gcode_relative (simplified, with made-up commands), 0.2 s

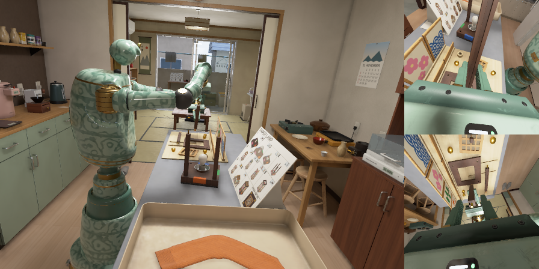R 511 64 1182, 3 46 -89, -99 10 2, 40. L 528 181 1047, -8 -86 -50, -100 9 0, 19. Base. Camera 253 -1278 1405, 20 93 -30, 98 -19 7

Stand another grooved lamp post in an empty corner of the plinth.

T1 G91 G1 X5.8 Y19.3 Z2.4 A1.5 B-0.6 C0.6 S40.3
T2 G91 G1 X1.2 Y-0.6 Z0.6 A-0.5 B-0.1 C0.2 S9.4
